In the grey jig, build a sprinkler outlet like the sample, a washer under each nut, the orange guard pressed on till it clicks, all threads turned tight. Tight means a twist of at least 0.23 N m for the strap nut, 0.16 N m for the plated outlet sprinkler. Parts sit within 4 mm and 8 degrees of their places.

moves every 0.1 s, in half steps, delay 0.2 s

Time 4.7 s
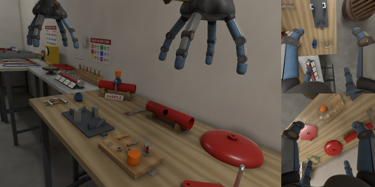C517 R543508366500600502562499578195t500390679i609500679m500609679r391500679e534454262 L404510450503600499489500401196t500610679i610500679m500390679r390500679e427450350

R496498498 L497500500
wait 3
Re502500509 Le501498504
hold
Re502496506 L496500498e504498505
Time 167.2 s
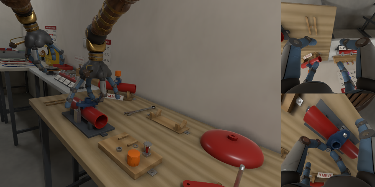C517 R459566427500600500428500569021t500480662i619500675m502521663r382500676e498445345 L384538480518591538402519501110t500565679i564500679m500435679r435500678e414463360

R497498500500420500500i514500490r487500490
R497498500500456500500t500499500i508500493r493500494
R498498497500484500500i505500495m499500500r495500496
Ri503500497r493500494
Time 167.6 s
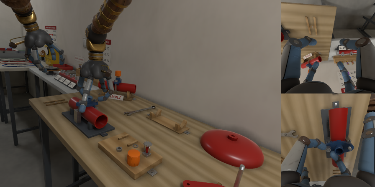C517 R459566428500600500400500504022t500479663i640500663m501521663r361500663e499437351 L383538480518591538402519501110t500565679i564500679m500435679r435500678e414463360

Ri503500497r495500496
Ri503500497
Rr499500499
Rt500504500i506500495m500495500r498500498
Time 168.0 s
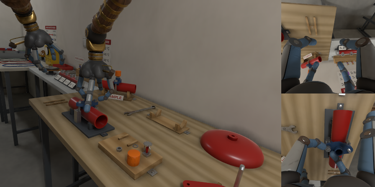C517 R459566427500600500400500497023t500479663i640500663m500521663r356500659e499437351 L383538480518591538402519501110t500565679i564500679m500435679r435500678e414463360

R499498498t500505500
R502498499500498500500t500505500m500495500
R502498499500500500500t500501500m501499499
Rt500502498i499500500m501495497r499500499
Rt500505497i496500504m500491494r502500502
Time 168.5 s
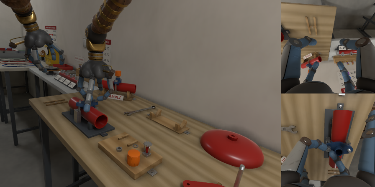C517 R459566428500600500400500496014t500483663i645500659m499517663r356500660e499437351 L383538480518591538402519501110t500565679i564500679m500435679r435500678e414463360

R499500498500516500500i493500506r506500505
R499500498500554500500t500504497i494500505r507500505e497516490
R499498498500586500500t500505496i493500505m501491494r507500505
R500498497502596499500t500506496i494500504m501490494r504500503e494532479
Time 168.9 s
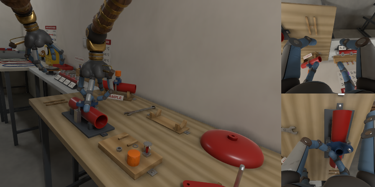C517 R459566428500600500400500502012t500485662i641500662m499516662r360500663e499437351 L383538480518591538402519501110t500565679i564500679m500435679r435500678e414463360

R499500496502598499500i496500503m501490493
R499500496500598500500t500506495i493500505m502489492r499500499e490534477
R499500496500598500500t500507495m502488491
R499500496502598499500i497500502r501500500
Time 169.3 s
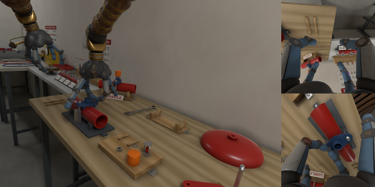C517 R459566427500600500426500567011t500485662i633500668m499515663r370500670e498444345 L383538480518591538402519501110t500565679i564500679m500435679r435500678e414463360

R499500496502600499500e483538475
R499500496500574500500t500506496i499500500
R498500497500532500500
Ri497500501
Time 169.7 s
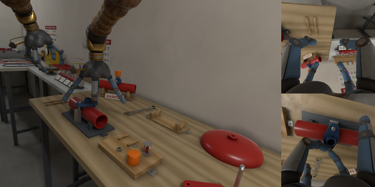C517 R459566427500600500493500600010t500486662i628500671m499516663r376500674e495452339 L383538480518591538402519501110t500565679i564500679m500435679r435500678e414463360

Ri495500503m501487491
Ri494500503m501488491r494500497
Rt500503498i499500501m500494496r497500498
Rt500499500i503500498m500499500r501500500
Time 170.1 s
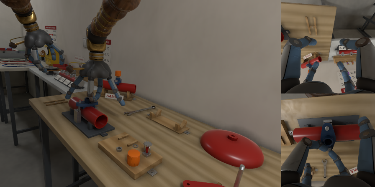C517 R459566427500600500508500600010t500486662i625500673m500516663r377500675e494454338 L383538480518591538402519501110t500565679i564500679m500435679r435500678e414463360

R498500497500472500500m500501500r504500503
R499500498500430500500t500498500m500502500r505500503e511472524
R497500500500404500500t500497500m500503500
R497498500500398500500t500496500i503500498m501503500r499500500e511460534
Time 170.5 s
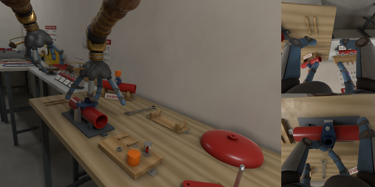C517 R459566427500600500500500600011t500485662i625500673m499516663r376500674e495453339 L383538480518591538402519501110t500565679i564500679m500435679r435500678e414463360

R496498501500398500500t500496500i504500498m501504500r496500498
R497498500500398500500r495500497
R497498500498400501500t500499501i508500494m500501500r488500492e503466530
R497498500498402501500t500499501i511500492r492500494
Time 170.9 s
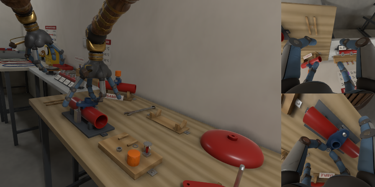C517 R459566427501600500430500572020t500481662i628500671m500520663r377500675e498444345 L384538480518591538402519501110t500565679i564500679m500435679r435500678e414463360

R497498500500414500500i513500490r486500490e501472527
R496498498500448500500i510500492r491500493
R499496498500480500500i506500495
Rr490500492
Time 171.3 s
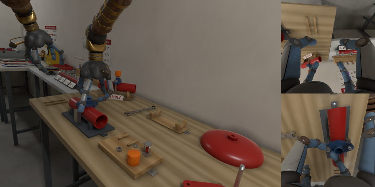C517 R459566427500600500400500506022t500479662i639500663m500521663r369500670e499437351 L383538480518591538402519501110t500565679i564500679m500435679r435500678e414463359

hold
hold
R499500498500500500500t500503501i501500499m501496500
R500500500t500505501m501495500r499500499
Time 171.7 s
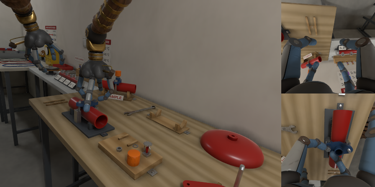C517 R459566427500600500400500497022t500479663i645500658m499521663r357500660e499436351 L383538480518591538402519501110t500565679i564500679m500435679r435500678e414463360

Rt500505500m501494500
Rt500501499m500498499
Rt500503497i497500502m500495496r502500502
R499498498500508500500i493500506r506500505
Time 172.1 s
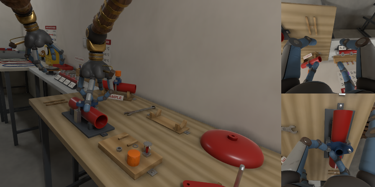C517 R459566428500600500400500497015t500483664i646500657m500518664r355500658e499436352 L383538480518591538402519501110t500565679i564500679m500435679r435500678e414463360

R499498498500542500500t500503498i493500506m500495497r507500506
R499498498502580499500i494500505r506500505e495526484
R499500496502596499500t500504498i492500506m499495497r507500505
R499500496500596500500t500505497i492500506m499494496r506500504e491532479
